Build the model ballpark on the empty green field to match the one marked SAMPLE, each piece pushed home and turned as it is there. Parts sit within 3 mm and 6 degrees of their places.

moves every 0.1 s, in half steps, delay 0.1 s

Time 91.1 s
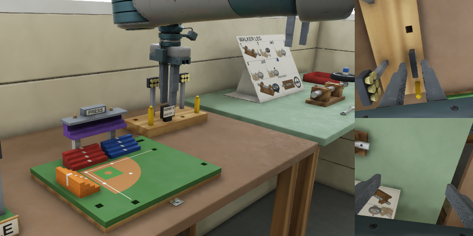C517 R609528580500600500437500422128e689485565 L495573515500600500572500430028e481499431

L500534498
L500524496
hold
hold
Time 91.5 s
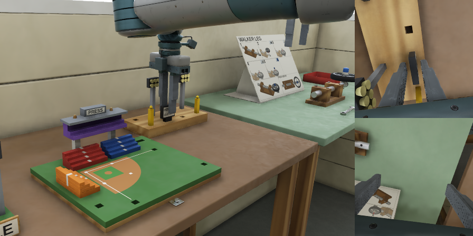C517 R609528580500600500437500422128e689485565 L495578515500600500572500430028e481501431

L500500498
L500498498500500500472
hold
hold
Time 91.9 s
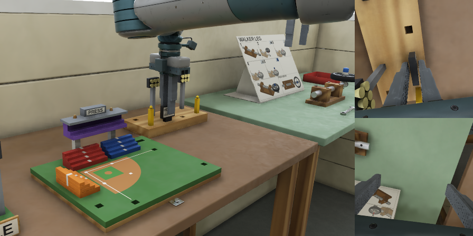C517 R609528580500600500437500422128e689485565 L495578515500600500572500430011e481502431

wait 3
L500486496
L500472496
L500446496
L500426494
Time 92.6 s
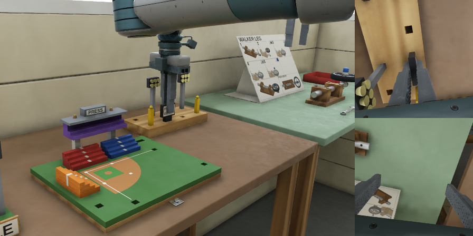C517 R609528581500600500437500422128e689485565 L495575515500600500572500430011e481500431

L495402482
L486394465
L472406432
L460432403
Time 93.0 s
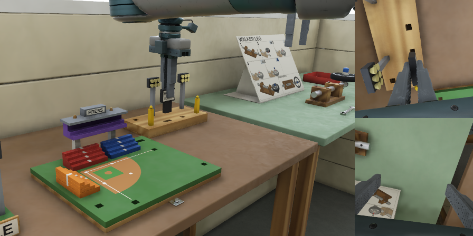C517 R609528581500600500437500422128e689485565 L493560512500600500572501430011e477491426

L451462383
L448482373
L448500371
L447516375
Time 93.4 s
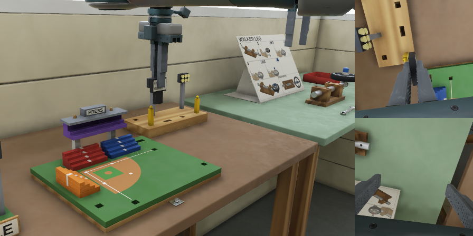C517 R609528580500600500437500422128e689485565 L485554494500600501572501430011e468489407

L455542389
L463562410
L478572441
L488566469
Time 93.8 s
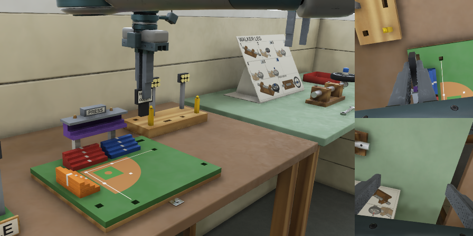C517 R609528580500600500437500422128e689485565 L478561476500600500572500430011e465493391

L497552488
L500536496
L500524498
L500514498
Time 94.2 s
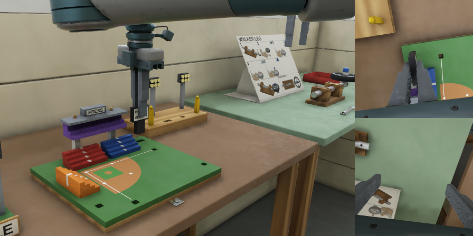C517 R609528581500600500437500422128e689485565 L477570474500600500572500430011e465497390

hold
hold
hold
hold
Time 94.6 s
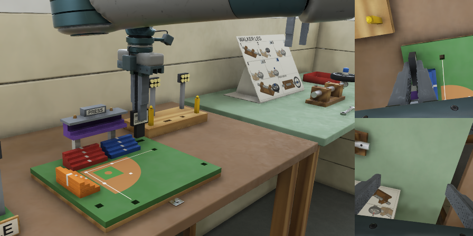C517 R609528580500600500437500422128e689485565 L477571474500600500572500430011e465498390

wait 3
L500502496
L500506496
L502510496500498500500
L502512498
L502514498
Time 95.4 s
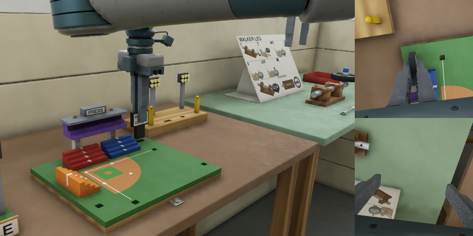C517 R609528580500600500437500422128e689485565 L477572474500600500572500431011e465499390

L500514498
L500514496
L500512496
L500512496
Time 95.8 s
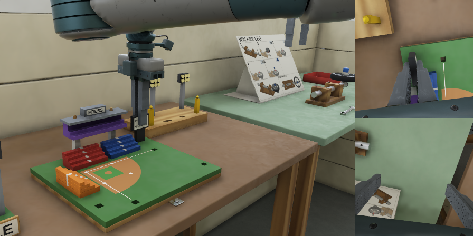C517 R609528580500600500437500422128e689485565 L477575474500600500572500431011e465500390

L500512498
L500514498
L500514498
L500514496
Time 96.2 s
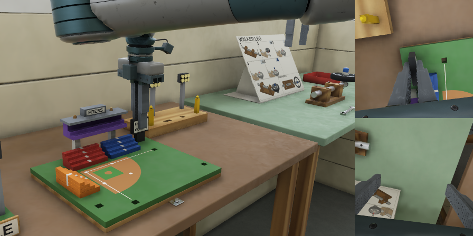C517 R609528580500600500437500422128e689485565 L477577474500600500572500431011e465501390

hold
L500498498
hold
hold
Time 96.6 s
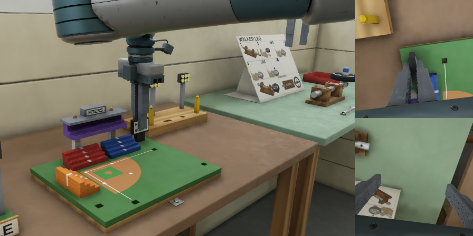C517 R609528580500600500437500422128e689485565 L477577474500600500572500431011e466501390

hold
hold
hold
L500500496502500500510
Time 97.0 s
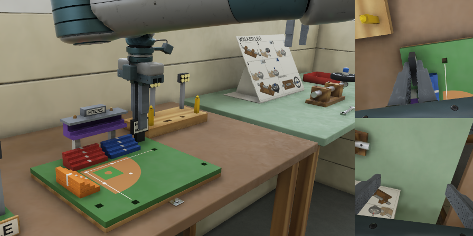C517 R609528580500600500437500422128e689485565 L477577474500600500572500431011e465501390

L500500496502500500509
hold
hold
L500494498
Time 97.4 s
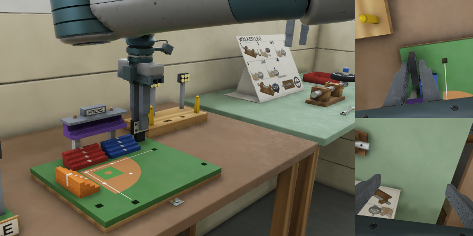C517 R609528580500600500437500422128e689485565 L477577474500600500572500431020e465502390

L500484498
L500466498
L500442498
L504422508
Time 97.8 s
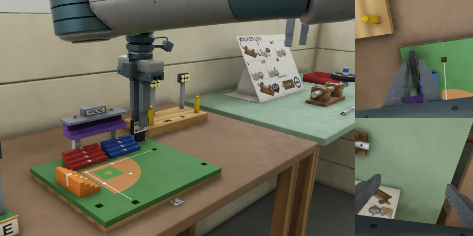C517 R609528580500600500437500422128e689485565 L477573474500600501572500431020e465499390

L510412539
L518420573
L524446608
L525478620498502500508
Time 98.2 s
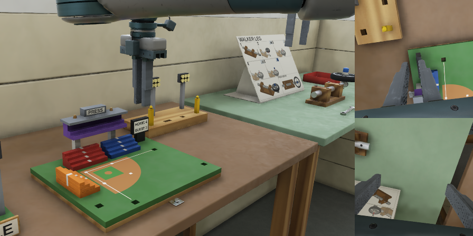C517 R609528580500600500437500422128e689485565 L479560484500600501572500431020e466493400

L523510612
L519528589
L513536555
L506532526
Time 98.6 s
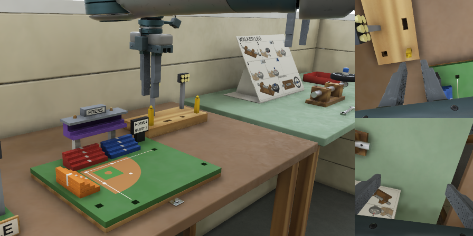C517 R609529581500600500437500422128e689485565 L483563501500600499572499430028e472494416

L502520508
hold
hold
hold
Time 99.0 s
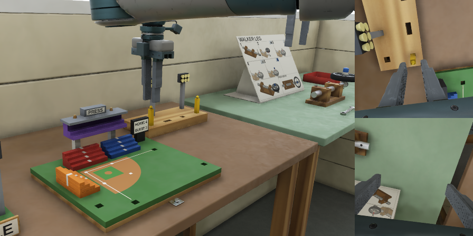C517 R609528580500600500437500422128e689485565 L483566502500600500572500430028e473496418

L500506498
L500512498
L500528498
L500540500
L500550498
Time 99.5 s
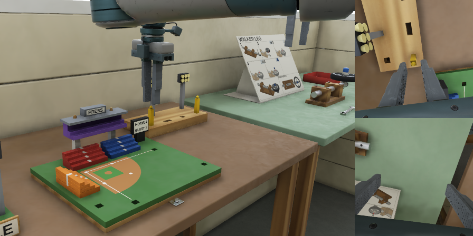C517 R609528580500600500437500422128e689485565 L483568503500600500572500430028e473498418

L500550498
L500540498
L502528498
L500514498
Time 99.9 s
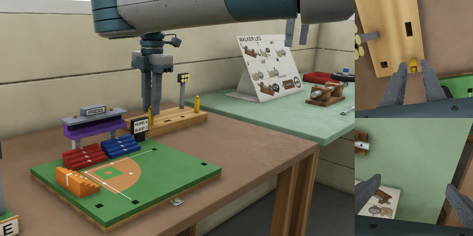C517 R609528580500600500437500422128e689485565 L483577503500600500572500430028e474502418

hold
hold
hold
L502498496502500500472
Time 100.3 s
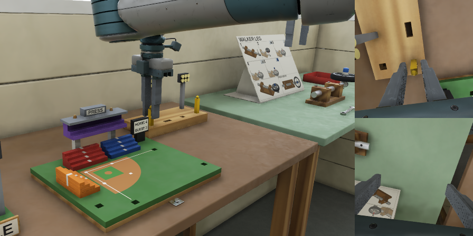C517 R609528580500600500437500422128e689485565 L483578503500600500572500430028e474503418

hold
hold
L500498498
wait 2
L500486498
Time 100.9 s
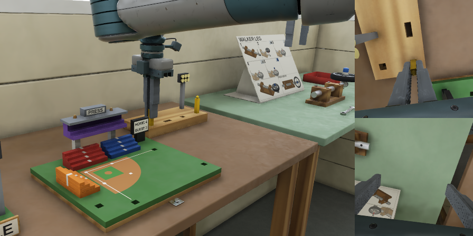C517 R609528580500600500437500422128e689485565 L483578503500600500572500430011e474503418

L500474498
L500450498
L500430494
L503408476
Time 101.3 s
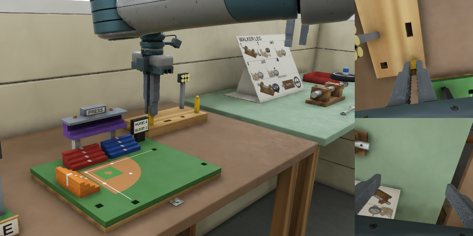C517 R609528580500600500437500422128e689485565 L483573503500600501572500430011e473499417

L505400452
L509408420
L512428397
L515454379
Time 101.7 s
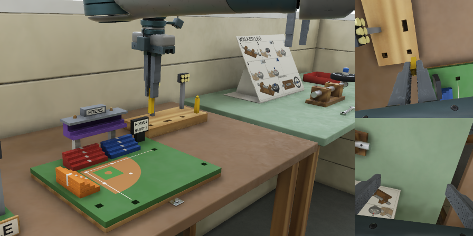C517 R609528581500600500437500422128e689485565 L484558495499600501572501430011e469491407

L516476369
L518500367
L518520371e483510391
L515546389e490518407
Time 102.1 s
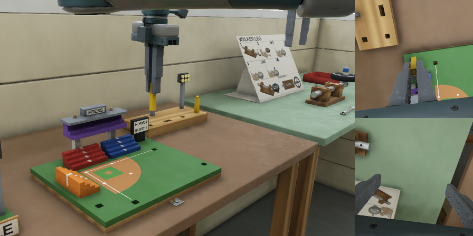C517 R609528580500600500437500422128e689485565 L486554474499600501572502430011e464491388

L511566413e496530430
L507572444
L506566472
L503548490
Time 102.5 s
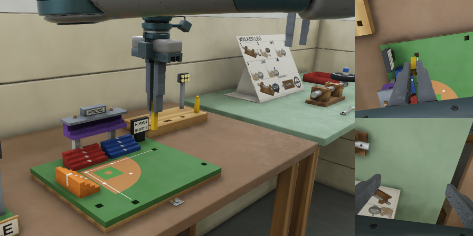C517 R609528580500600500437500422128e689485565 L488564461500600501572500430011e464496379

L502534496
L500522498
L500514496
hold
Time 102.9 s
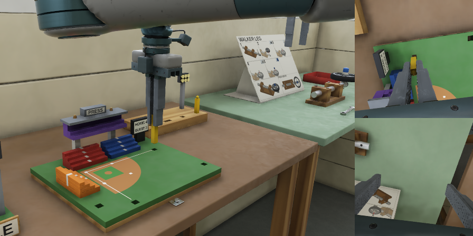C517 R609528581500600500437500422128e689485565 L488570460500600500572500430011e464499378

hold
hold
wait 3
L500502498
L500506498
